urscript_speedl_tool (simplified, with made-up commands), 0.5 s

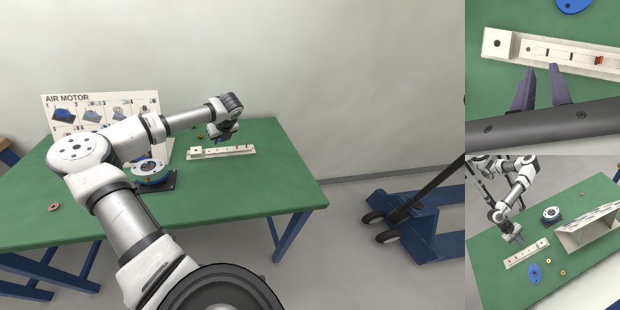R -60 439 557, -23 89 39, 87 0 50, 19. Camera 547, 0 69 73, 100 0 0

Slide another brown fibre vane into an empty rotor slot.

speedl(in_tool([-0.019, 0.135, 0.040, -0.28, -0.07, 0.56]), a=5)
rq_move(210)
